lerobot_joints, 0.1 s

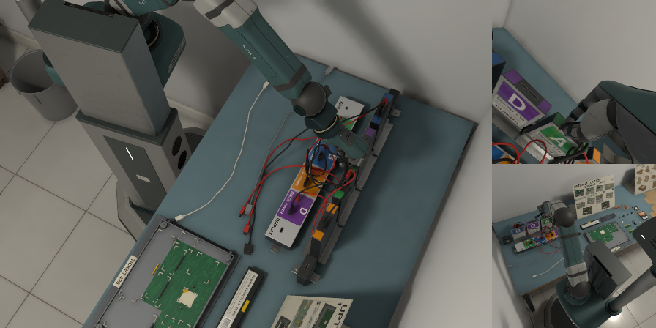R joints 104 40 93 10 -8, -90 -629 184, -9 1 -100, -14 -99 0, 0, tips 10 37 125, 17 53 126, 7 45 63. Torso joints 686. Base. Camera -722 -698 1431, 39 22 -89, 35 -93 -7
{"j1.pos": 104.3, "j2.pos": 40.0, "j3.pos": 92.6, "j4.pos": 10.1, "j5.pos": -8.1, "grip.pos": 0, "thumb_x.pos": 10.3, "thumb_y.pos": 37.2, "thumb_z.pos": 124.8, "index_x.pos": 17.4, "index_y.pos": 52.8, "index_z.pos": 126.0, "middle_x.pos": 6.7, "middle_y.pos": 45.3, "middle_z.pos": 62.8, "t1.pos": 685.6, "forward.pos": 0.0, "left.pos": 0.0, "turn_left.pos": 0.0}

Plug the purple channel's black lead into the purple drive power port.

{"j1.pos": 104.3, "j2.pos": 40.4, "j3.pos": 91.7, "j4.pos": 10.5, "j5.pos": -8.1, "grip.pos": 0, "thumb_x.pos": 16.5, "thumb_y.pos": 55.8, "thumb_z.pos": 118.5, "index_x.pos": 19.6, "index_y.pos": 35.8, "index_z.pos": 119.0, "middle_x.pos": 6.7, "middle_y.pos": 45.2, "middle_z.pos": 62.9, "t1.pos": 685.6, "forward.pos": -0.1, "left.pos": 0.0, "turn_left.pos": 0.0}
